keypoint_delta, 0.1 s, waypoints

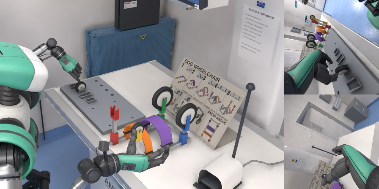R 64 722 896, 42 -11 90, 89 21 -40, 96, tips 15 -12 123, 21 106 124, 4 106 125, -13 107 122, -28 104 102. L -303 954 1690, 41 87 29, -58 1 81, 23, tips 15 -20 124, 15 -73 126, 6 -44 74, -10 -40 66, -21 -39 60. Base. Camera 1066, 3 52 85, 100 -5 0

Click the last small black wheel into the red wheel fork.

R500500500 L506511504502500496497500504t500496500i500504500m500500500r500500500l501500500 B500500500
